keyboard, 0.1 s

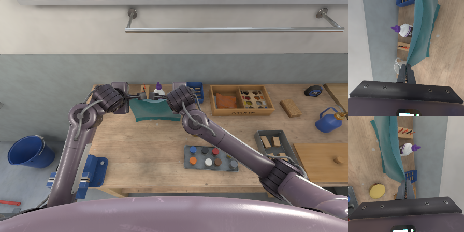R 19 504 431, 0 74 67, 0 -67 74, 2. L -192 504 431, 0 75 67, 0 67 -75, 2. Base. Head 0 56. Camera 739, 0 83 56, 100 0 0

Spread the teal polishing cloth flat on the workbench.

R> f1 s6 x2 L> f1 s6 x2
